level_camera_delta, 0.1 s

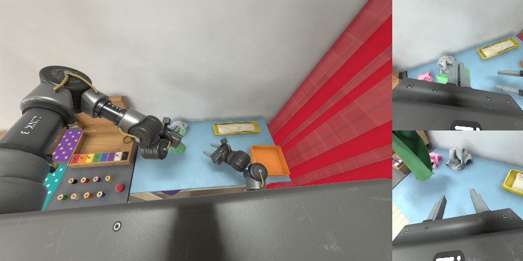R 75 690 322, -60 57 56, 69 1 72, 57. L -95 536 362, 24 55 80, 88 23 -42, 3. Base. Head -5 57. Camera 841, 0 84 54, 100 0 0

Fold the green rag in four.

R499500499501498501500 L494500508500503504498 E501500
